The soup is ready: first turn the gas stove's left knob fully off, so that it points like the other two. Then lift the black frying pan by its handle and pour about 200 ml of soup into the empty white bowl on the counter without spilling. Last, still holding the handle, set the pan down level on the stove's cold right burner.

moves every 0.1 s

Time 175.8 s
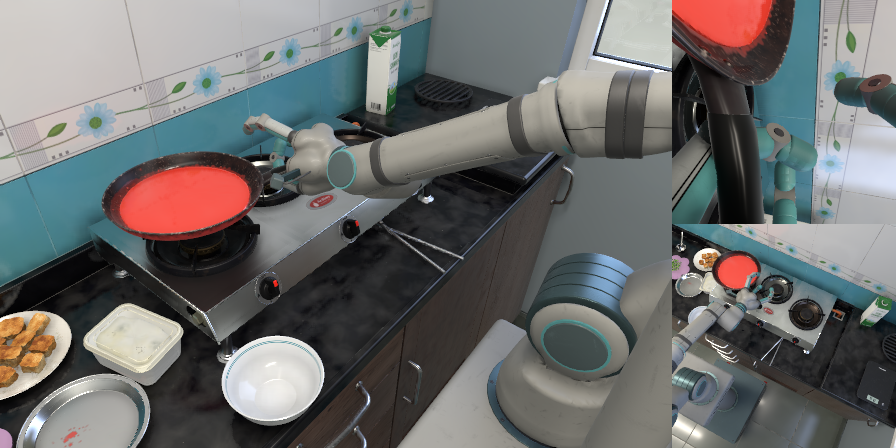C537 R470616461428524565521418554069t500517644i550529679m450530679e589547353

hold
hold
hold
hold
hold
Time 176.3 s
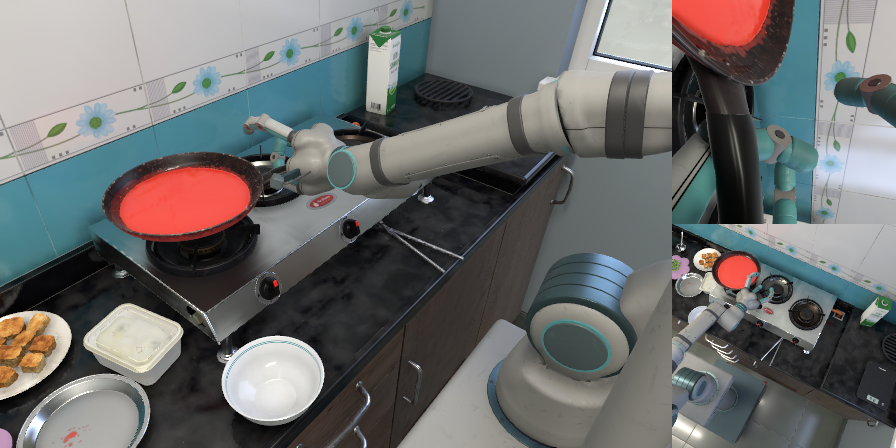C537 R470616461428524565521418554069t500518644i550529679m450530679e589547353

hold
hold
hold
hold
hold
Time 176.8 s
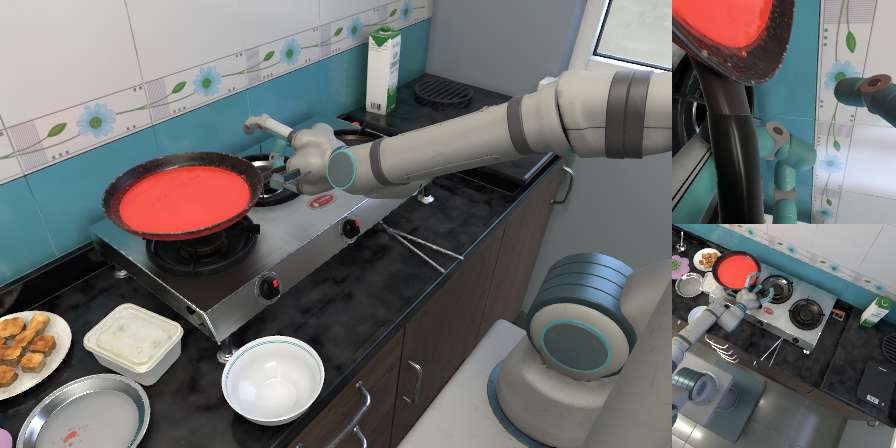C537 R470616461428524565521418554068t500516645i550529679m450530679e589547353

hold
hold
hold
hold
hold
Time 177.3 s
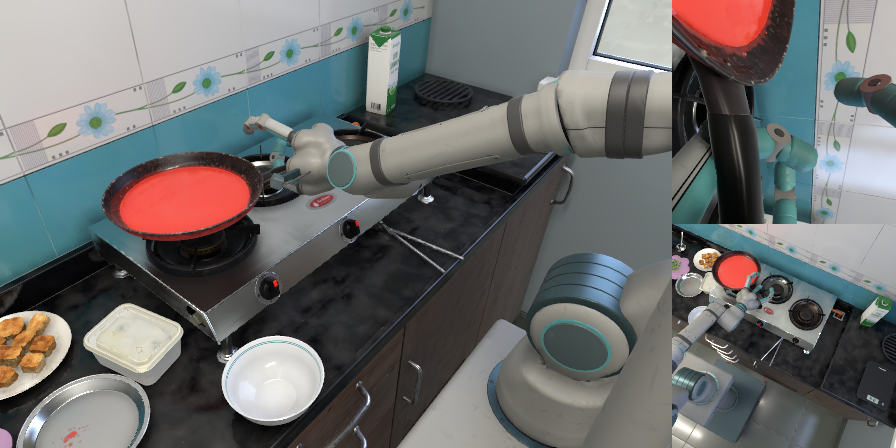C537 R470616461428524565521418554069t500517644i550529679m450530679e589547353

hold
hold
hold
hold
hold
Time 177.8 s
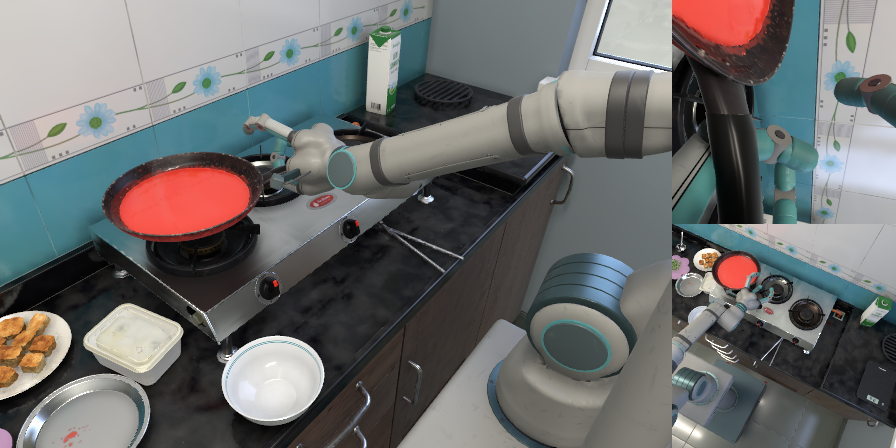C537 R470616461428524565521418554069t500517644i550529679m450530679e589547353

hold
hold
hold
hold
hold
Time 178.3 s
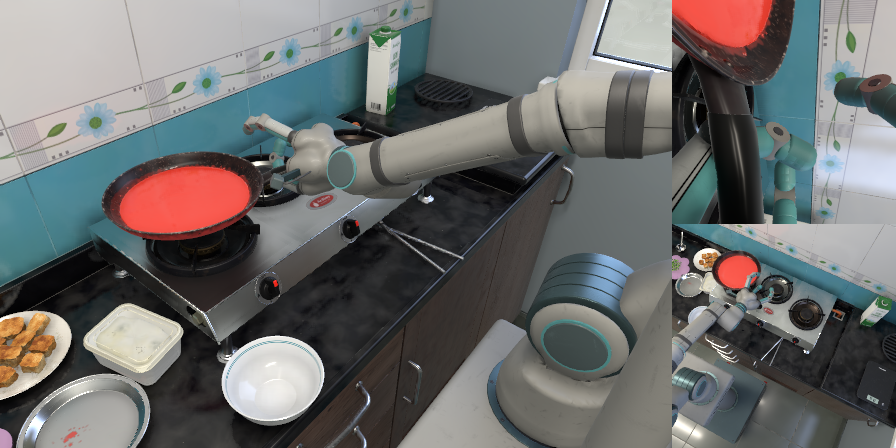C537 R470616461428524565521418554068t500517645i550529679m450530679e589547353

hold
hold
hold
hold
hold
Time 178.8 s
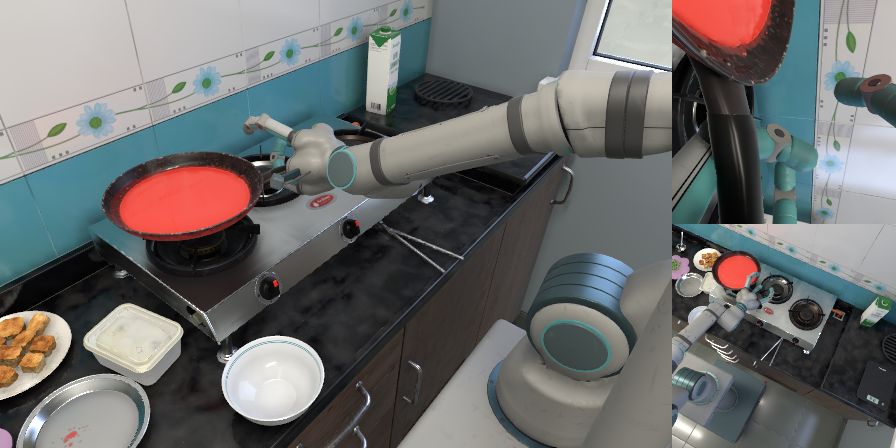C537 R470616461428524565521418554069t500518644i550529679m450530679e589547353

hold
hold
hold
hold
hold
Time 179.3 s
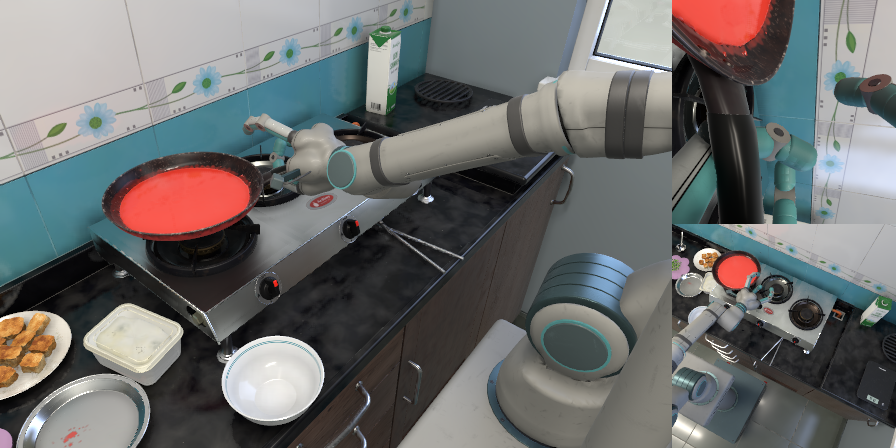C537 R470616461428524565521418554068t500517645i550529679m450530679e589547353

hold
hold
hold
hold
hold
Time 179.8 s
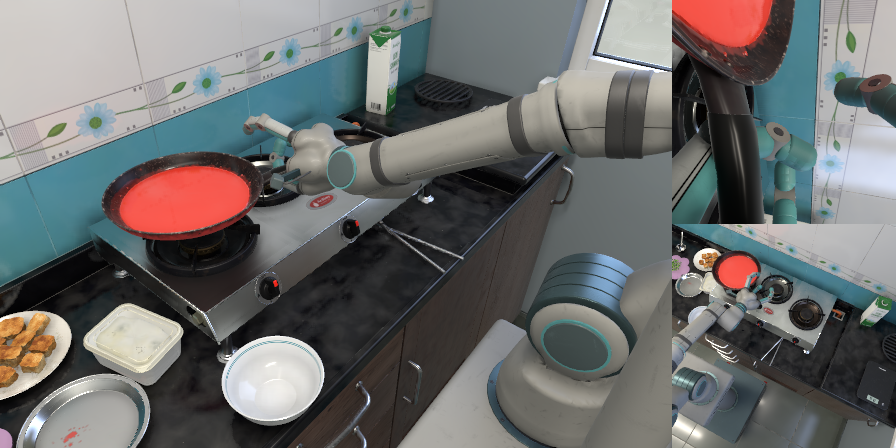C537 R470616461428524565521418554069t500517644i550529679m450530679e589547353

hold
hold
hold
hold
hold
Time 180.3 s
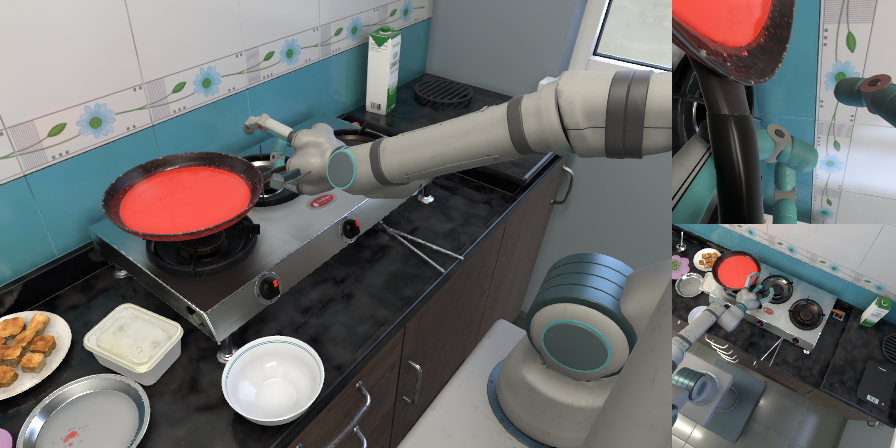C537 R470616461428524565521418554069t500518644i550529679m450530679e589547353

hold
hold
hold
hold
hold
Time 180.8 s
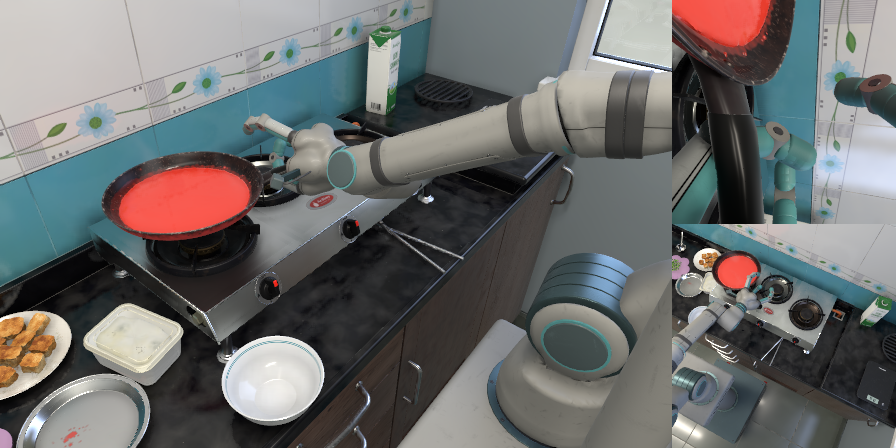C537 R470616461428524565521418554068t500516645i550529679m450530679e589547353

hold
hold
hold
hold
hold
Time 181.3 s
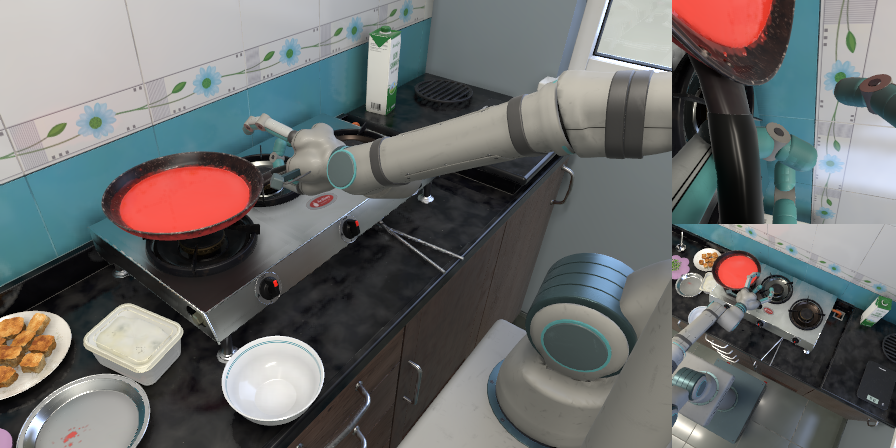C537 R470616461428524565521418554069t500517644i550529679m450530679e589547353

hold
hold
hold
hold
hold
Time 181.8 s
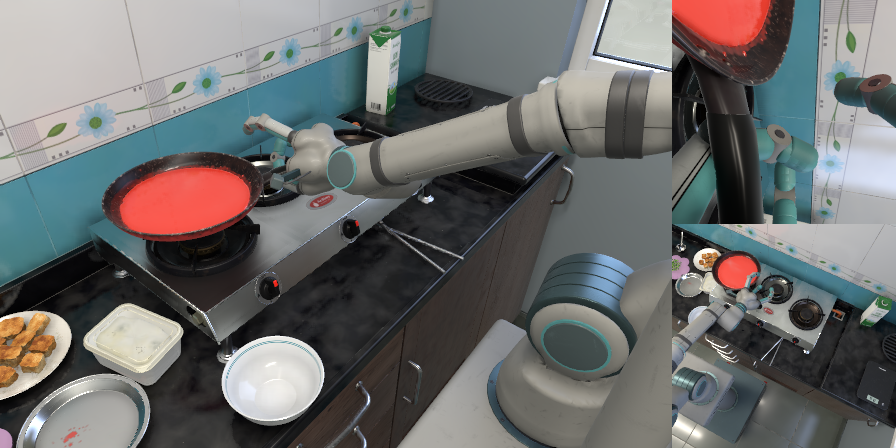C537 R470616461428524565521418554069t500518644i550529679m450530679e589547353

hold
hold
hold
hold
hold
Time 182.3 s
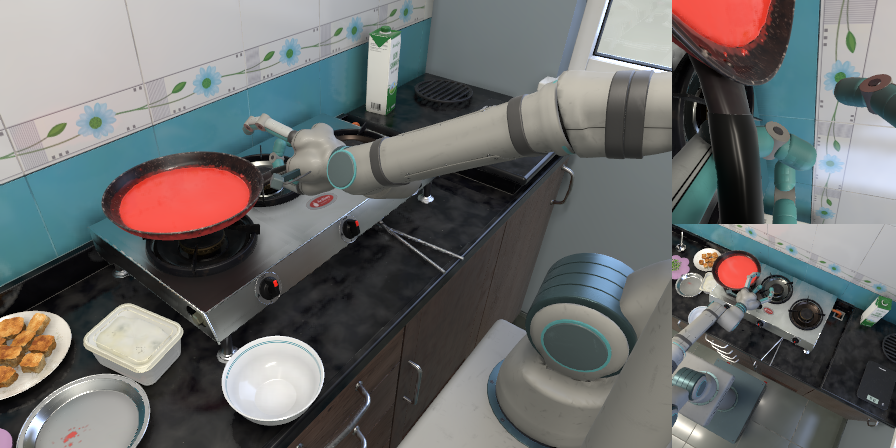C537 R470616461428524565521418554068t500516645i550529679m450530679e589547353

hold
hold
hold
hold
hold
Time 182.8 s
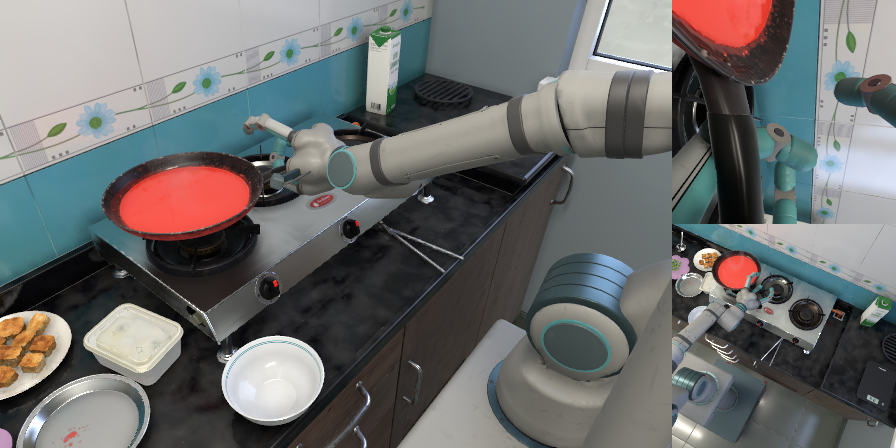C537 R470616461428524565521418554069t500517644i550529679m450530679e589547353

hold
hold
hold
hold
hold
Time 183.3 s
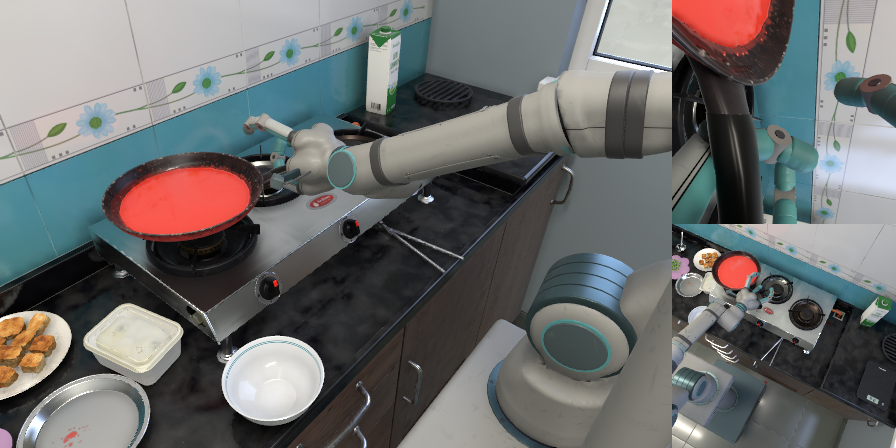C537 R470616461428524565521418554069t500518644i550529679m450530679e589547353

hold
hold
hold
hold
hold
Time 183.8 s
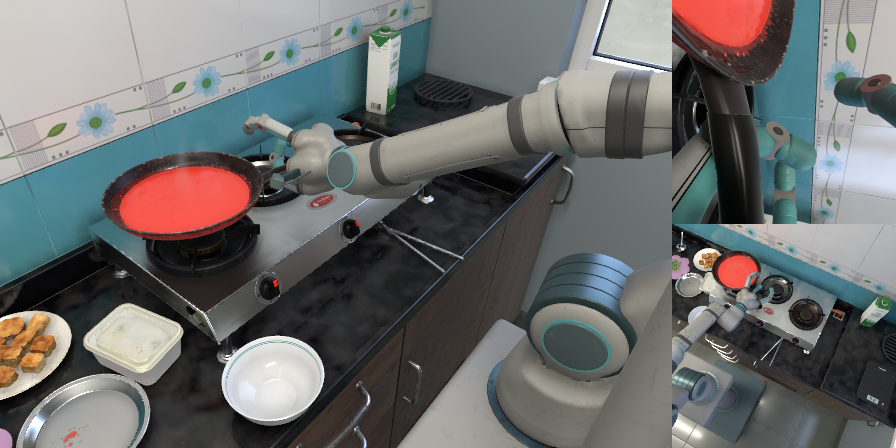C537 R470616461428524565521418554068t500516645i550529679m450530679e589547353

hold
hold
hold
hold
hold
